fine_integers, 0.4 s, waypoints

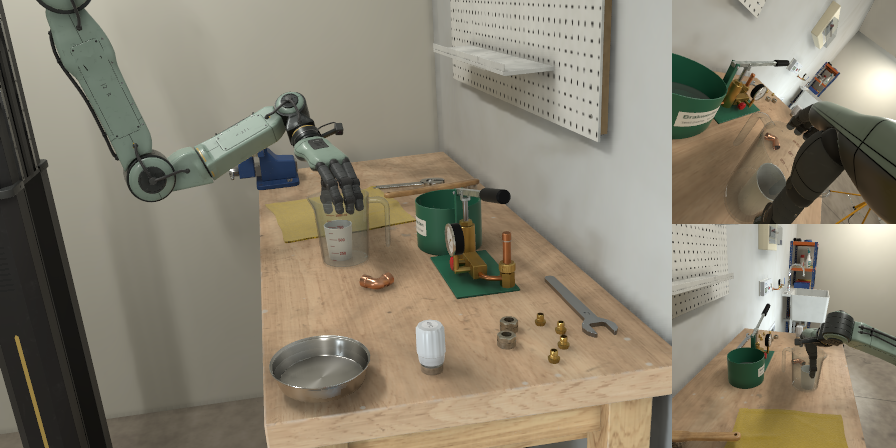R 564 -60 118, 9 -28 -96, 29 -91 29, 115, tips 19 -24 142, 27 133 144, 5 134 145, -16 133 142. Camera 439 -1444 564, 7 94 -33, 99 -11 -9
56435,-6036,11760,28143,4317,661,11520,1918,-2351,14169,2679,13311,14436,514,13432,14526,-1607,13317,14155

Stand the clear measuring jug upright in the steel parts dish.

56439,-6039,11775,28143,4315,662,11203,1994,-1908,14443,2683,13202,14471,519,11622,15013,-1607,11694,14561
